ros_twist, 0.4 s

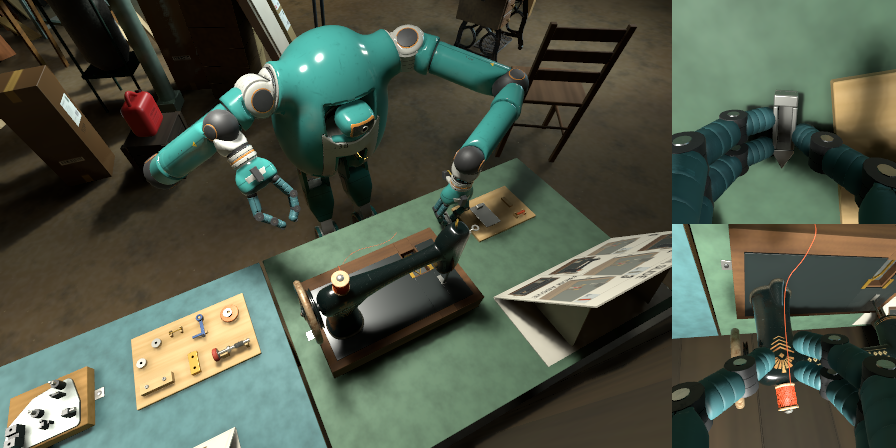R 428 -312 267, 66 24 -71, -21 97 13, 12, tips 0 -15 145, 12 14 146, -12 14 146. L 459 165 18, 0 -2 -100, 23 97 -2, 11, tips 0 14 145, 12 -14 146, -12 -14 146. Base. Camera 908 -378 867, -56 21 -80, 43 90 -6

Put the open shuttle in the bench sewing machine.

right_twist: {linear: {x: 0.000, y: 0.000, z: 0.000}, angular: {x: 0.00, y: 0.00, z: 0.00}}
right_gripper: {position: 0.012}
right_thumb: {thumb_x: 0.000, thumb_y: 0.000, thumb_z: 0.000}
right_index: {index_x: 0.000, index_y: 0.000, index_z: 0.000}
right_middle: {middle_x: 0.000, middle_y: 0.000, middle_z: 0.000}
left_twist: {linear: {x: 0.000, y: 0.000, z: 0.015}, angular: {x: 0.00, y: 0.00, z: 0.00}}
left_gripper: {position: 0.000}
left_thumb: {thumb_x: 0.000, thumb_y: 0.000, thumb_z: 0.000}
left_index: {index_x: 0.000, index_y: 0.000, index_z: 0.000}
left_middle: {middle_x: 0.000, middle_y: 0.002, middle_z: -0.001}
cmd_vel: {linear: {x: 0.000, y: 0.000}, angular: {z: 0.000}}
